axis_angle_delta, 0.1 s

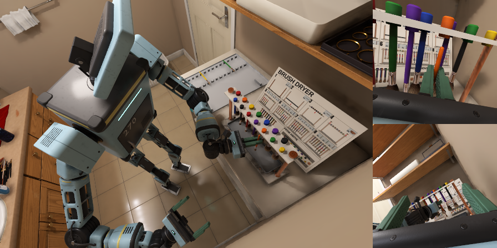R 506 -249 222, 51 73 45, 86 -41 -31, 99. L 638 120 179, 86 52 0, 52 -86 -1, 7. Base. Camera 632 -273 906, -38 42 -82, 89 41 -20

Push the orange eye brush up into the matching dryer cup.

right position: 0.0 0.0 0.0
left position: 1.0 0.7 0.0; rotation: -0.49 0.25 -0.83 0.2; gripper: 0.0
base: 0.0 0.0 0.0
